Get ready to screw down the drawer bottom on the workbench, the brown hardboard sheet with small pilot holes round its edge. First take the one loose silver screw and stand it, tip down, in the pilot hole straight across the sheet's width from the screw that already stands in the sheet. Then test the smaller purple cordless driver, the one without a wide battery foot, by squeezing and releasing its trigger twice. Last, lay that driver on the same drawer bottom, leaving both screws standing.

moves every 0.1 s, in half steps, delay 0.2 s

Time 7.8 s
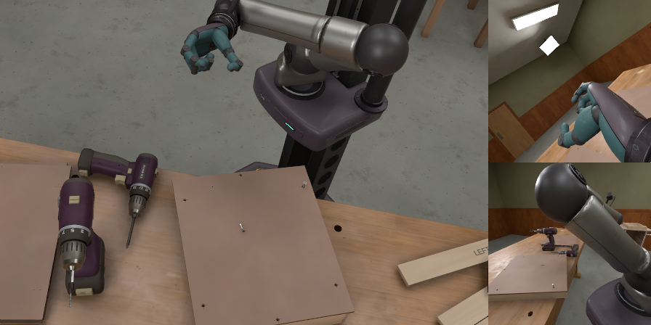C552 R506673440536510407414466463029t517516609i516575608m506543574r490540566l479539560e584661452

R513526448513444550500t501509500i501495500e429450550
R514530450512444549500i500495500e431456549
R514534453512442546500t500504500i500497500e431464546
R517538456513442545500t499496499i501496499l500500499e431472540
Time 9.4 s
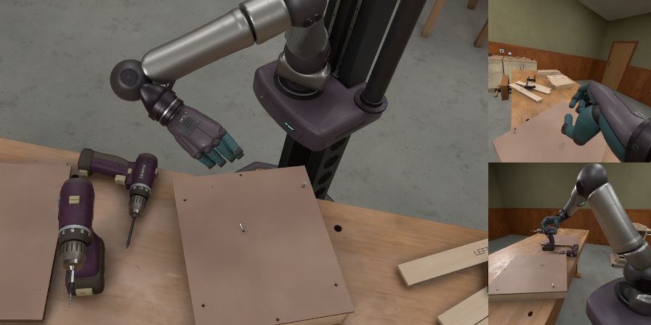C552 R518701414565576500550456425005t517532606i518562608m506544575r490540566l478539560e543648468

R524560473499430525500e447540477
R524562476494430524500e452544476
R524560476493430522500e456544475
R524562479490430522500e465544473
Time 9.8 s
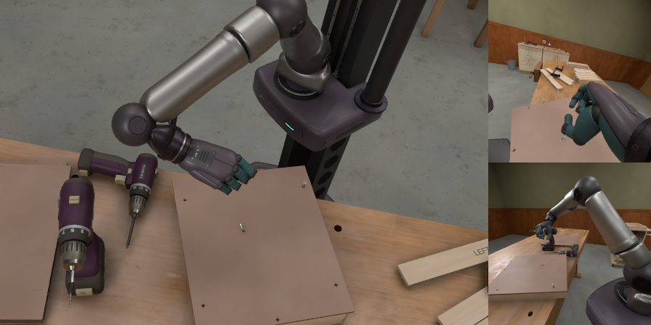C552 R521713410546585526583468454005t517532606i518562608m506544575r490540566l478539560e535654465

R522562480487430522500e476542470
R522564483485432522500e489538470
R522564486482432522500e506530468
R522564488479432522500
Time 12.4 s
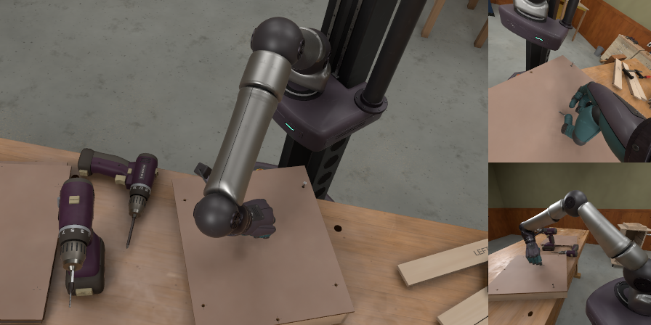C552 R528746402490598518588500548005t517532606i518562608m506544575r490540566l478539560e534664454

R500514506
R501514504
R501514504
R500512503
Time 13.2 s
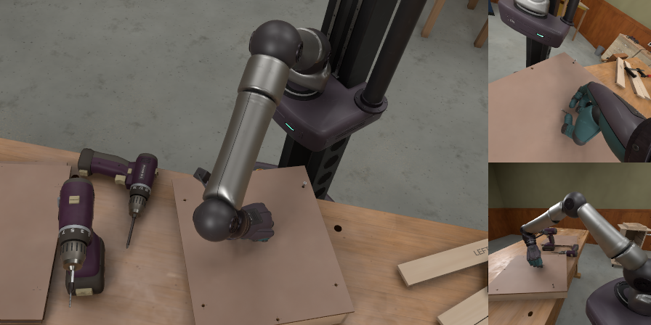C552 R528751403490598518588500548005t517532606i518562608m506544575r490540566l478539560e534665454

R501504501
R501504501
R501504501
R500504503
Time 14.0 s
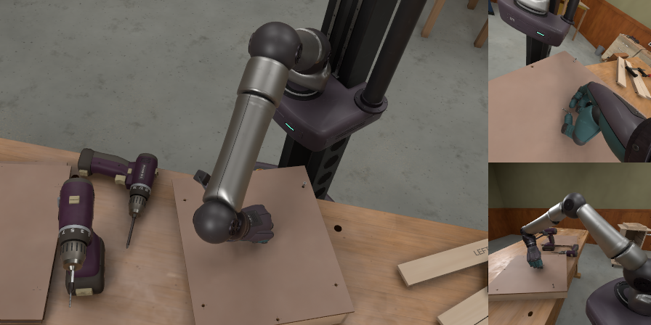C552 R528752403490598518588500548005t517532606i518562608m506544575r490540566l478539560e533666453

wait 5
R501500504
Rt500504500i501495500
Rt500505500
Ri500495500
Ri500495500
Ri500495500
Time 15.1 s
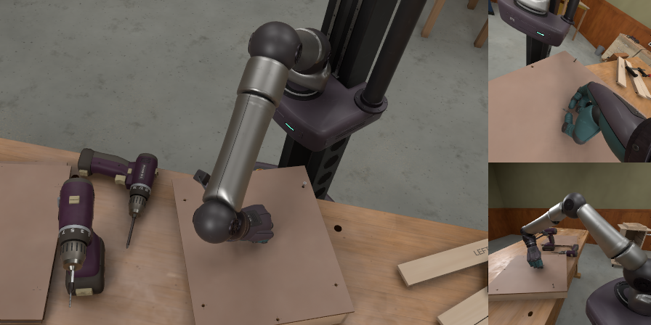C552 R528752403490598518588500548001t518535606i519558608m506544575r490540566l478539560e533666453

Rt500501500i501495500
Rt500502500
Rt500503500
Rt500500499i500499499m500500499
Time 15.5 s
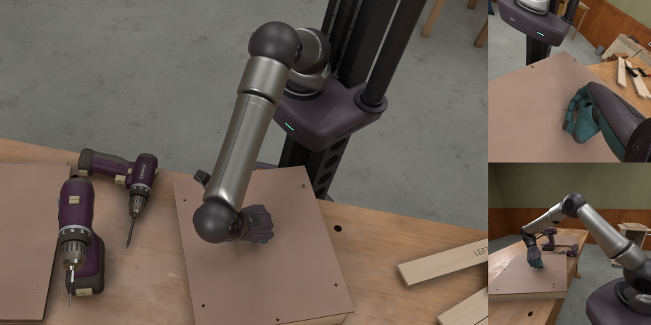C552 R528752403490598518588500548000t518538606i519554608m506544575r490540566l478539560e533666453

Rt500502498i500496497m500500497r500500498l501500498
Rr500500497
R500494503t501503499i501497499m500500497r500500497l501500497
R500486503m500500497r500500497
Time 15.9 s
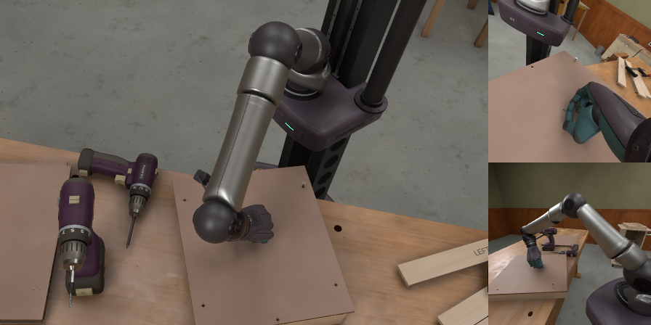C552 R528752403490598518588500548000t518538606i519552608m506544574r490540566l479539560e533666453

R500476503t500503499m500500497r500500497l500500497
R501472501t500502499i500499499m500500497r500500497
R501478501r500501498l500501499
hold
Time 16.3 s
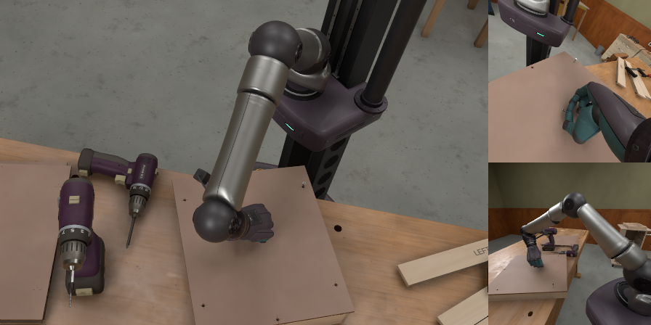C552 R528751403490598518588500548000t518538606i520551608m506544569r490540562l479539556e533665454

R500494503i500498499
hold
hold
R498482507490504498500
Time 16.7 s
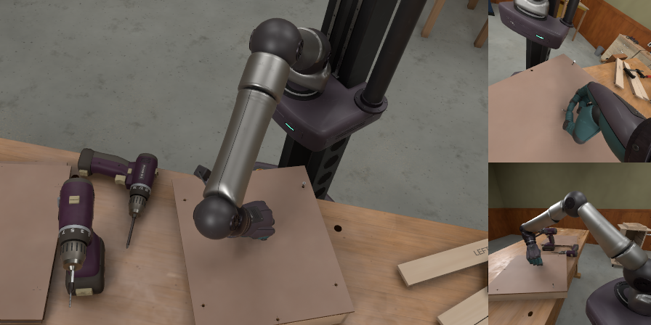C552 R528749403490598518588500548000t518538606i519552608m506544568r491541560l479540555e534664454

R495466510480508496500
R489454512468512494500
R483452518458514492500
R478454520454516490500
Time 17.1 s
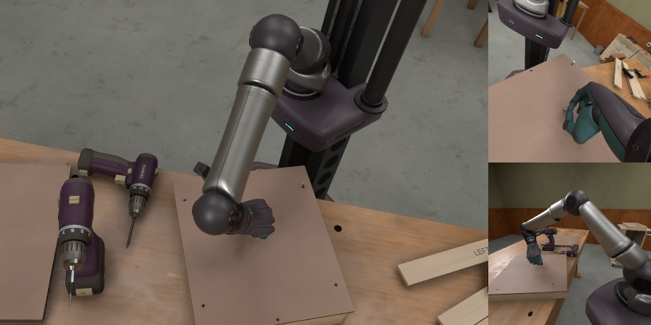C552 R528748403491598516588500547000t518538606i519552608m506544567r491541560l479540555e533662456

R473456521451518490500
R469460522451518490500
R466462525451518490500
R465466526450518489500
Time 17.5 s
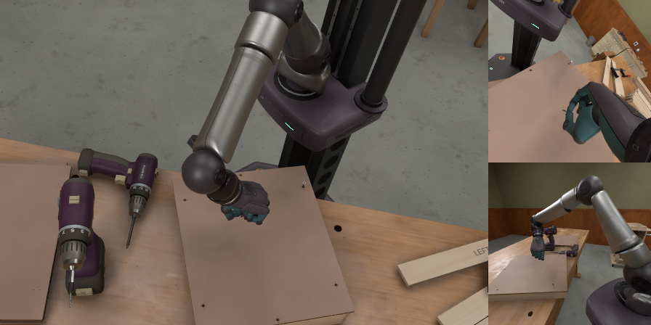C552 R525740404496600492592507539000t518538606i519552608m506544567r491541560l479540555e532652469

R460470528450518489500
R459474529450518489500
R457478527451518490500
R462484526457516491500e501480552
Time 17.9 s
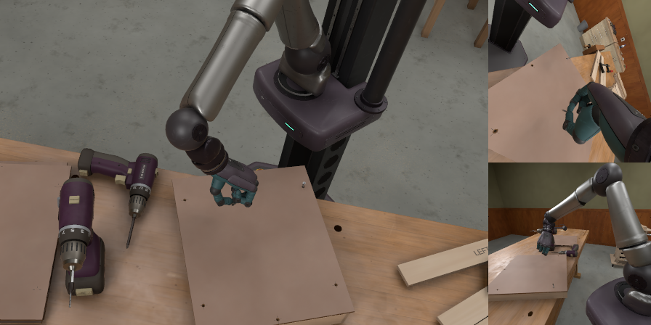C552 R519734407500594466596510527000t518538606i519552608m506544567r491541560l479540555e531644483

R466488522461514492500e498488545
R471492521466512493500e473498557
R472494520469512493500e440512583
R472496520469510493500e415524606
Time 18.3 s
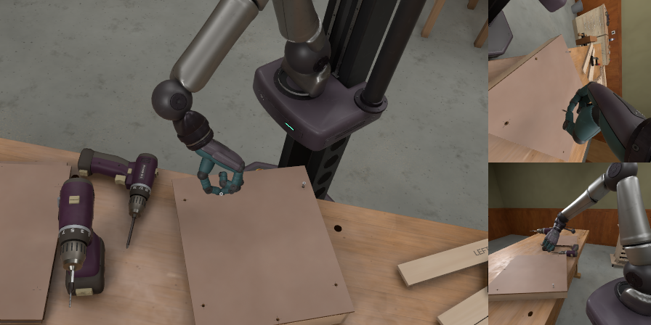C552 R513731410501583444598510516000t518538606i519552608m506544567r491541560l479540555e531641493

R472494520469510493500e404538618
R468494521465512494500e392560634
R465496524459514494500e381590652
R459498526454516490500e374626667
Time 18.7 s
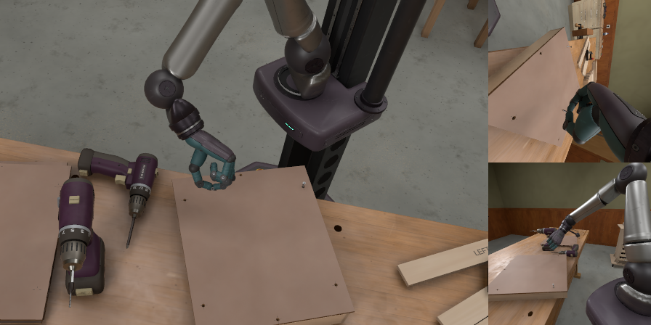C552 R509731412500572431599508508000t518538606i519552608m506544567r491541560l479540555e520643507

R455502527451518490500e379658671
R456508526448518490500r499501500e392690661
R459518523448518490500i500497498e410716645
R468524518455516492500i500498499e437702616
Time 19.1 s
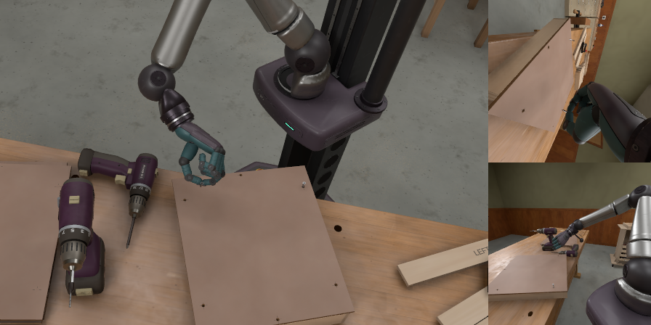C552 R504731414498558419600504501000t518538606i519552608m506544567r491541560l479540555e501660531

R478528512469512496500e461658573
R488528508e479606540
R494522503492504500500e489566521
R497516503e493544507
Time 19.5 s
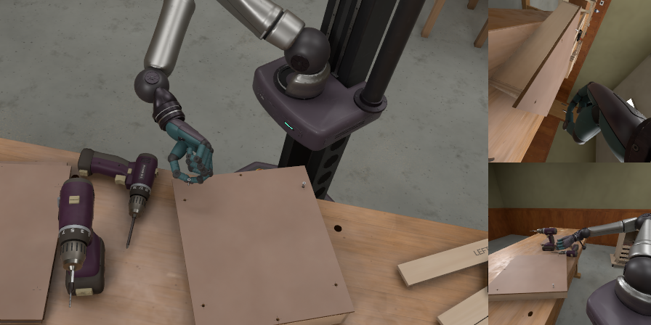C552 R496733417491534406599498490000t518538606i519552608m506544567r490541560l479540555e489690550

Re495530507
R501504501
Re497522503
hold
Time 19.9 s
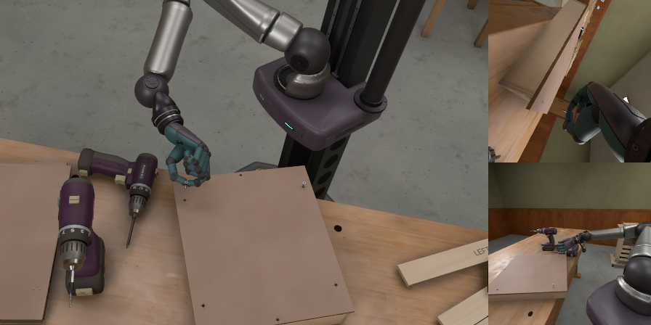C552 R495736418490531405599497488000t518538606i519552608m506544567r490541560l479540555e488699553

hold
hold
hold
hold
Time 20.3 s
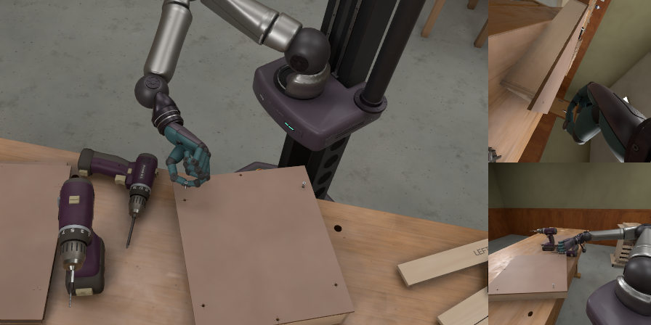C552 R495737418490531405599497488000t518538606i519552608m506544567r490541560l479540555e488702554

hold
hold
R504500499
hold
hold
R503500500
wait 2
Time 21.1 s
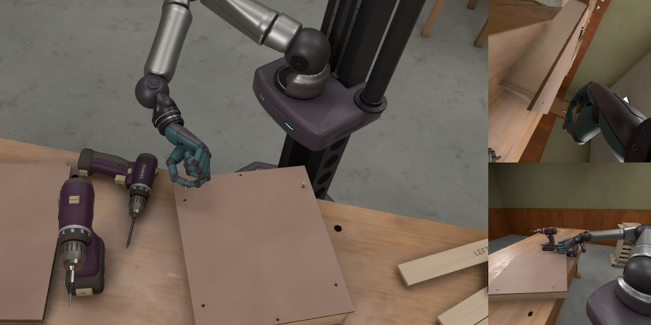C552 R496737417490531405599497488000t518538606i519552608m506544567r490541560l479540555e487702553

R501512501e496522498
R500524503e494544503
R500534503e494560508
R500538503e494564503
R501536501e497556505
R501532501e498548504
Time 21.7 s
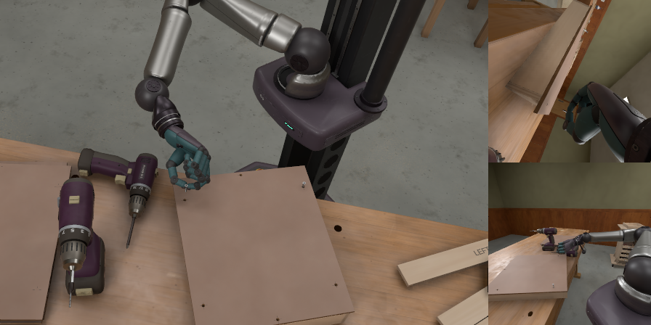C552 R495740418490531405599497488000t518538606i519552608m506544567r490541560l479540555e487707554

R501522501e496538501
R500514500e499530499
R501508499e497526500
R503506500
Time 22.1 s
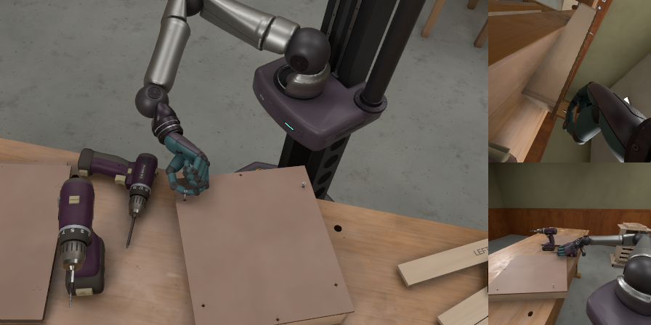C552 R495745418490531405599497488000t518538606i519552608m506544567r490541560l479540555e486716555

R503506500e501526501
R501506501e501524501
R501506501e501528499
R501506501e501526499
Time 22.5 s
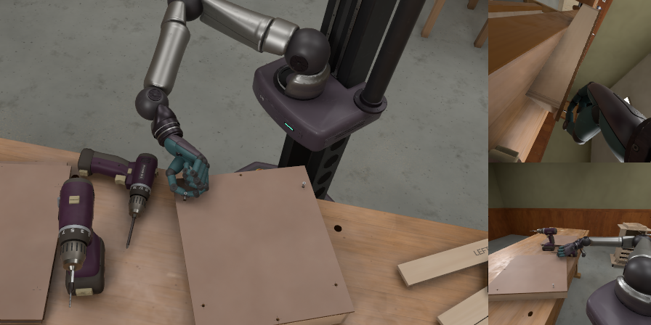C552 R495747418490531405599497488000t518538606i519552608m506544567r490541560l479540555e486719555

Re503526503
R501504501
R501502501
R501502501
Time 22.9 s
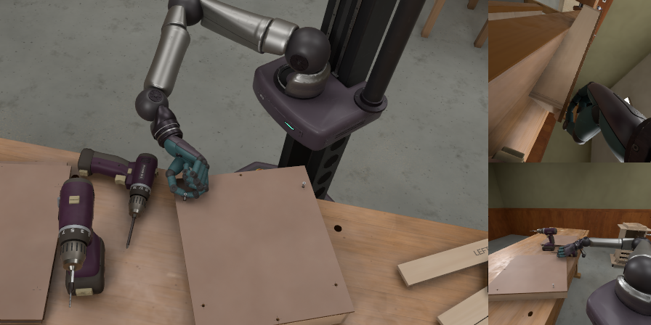C552 R495748418490531405599497488000t518538606i519552608m506544567r490541560l479540555e487724555

hold
hold
R503500500
hold
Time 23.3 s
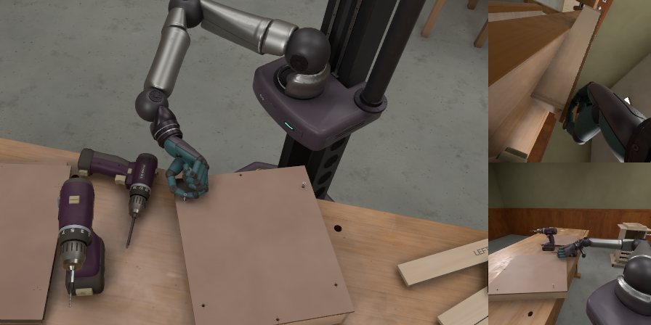C552 R495748418490531405599497488000t518538606i519552608m506544567r490541560l479540555e487725555

hold
Rt500501500i500499500
Rt501500500i500499500
Rt500498500i500502500
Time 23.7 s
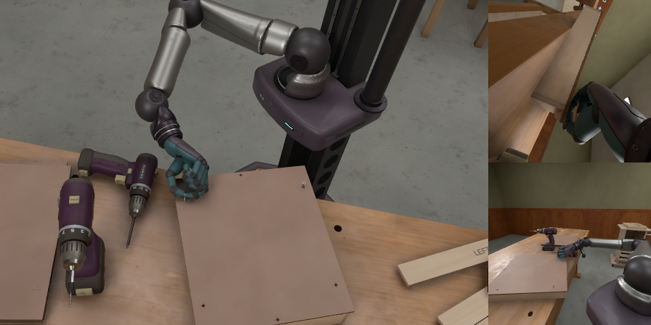C552 R495748418490531405599497488000t518538606i519552608m506544567r490541560l479540555e487725555

Rt500495501i500505500
Rt500493501i499510500m500500502r500500501l500500501
Rt500497500r500499503l500499502
Rt500499500m500500505r500499504l500499503
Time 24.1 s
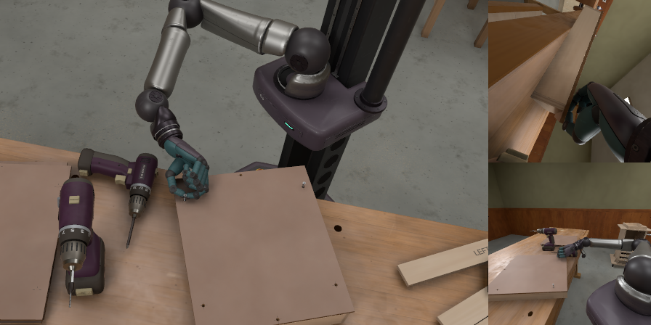C552 R495748418490531405599497488000t518537606i519552608m506544567r490541560l479540555e487725555

Rm500500505r500499503
R501498504m500500502r500500502l500500502
R504494513m500500502r500500502
R503486521l501500501
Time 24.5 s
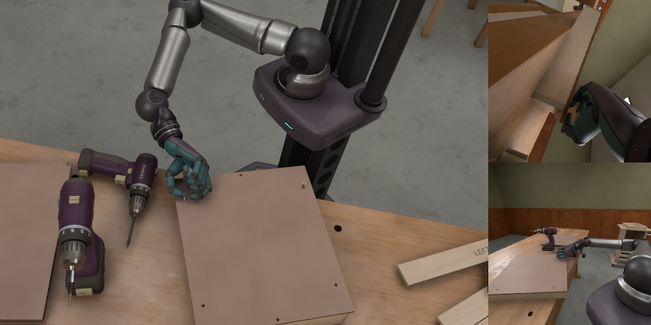C552 R495748418490531405599497488005t518533607i518562608m506544572r490540564l478539558e487725555

R505476530l501500501
R504466534502504496500t499488500i499511500
R504456534505514490500t497482505i497522508
R497452535508530482500t498480514i497530517
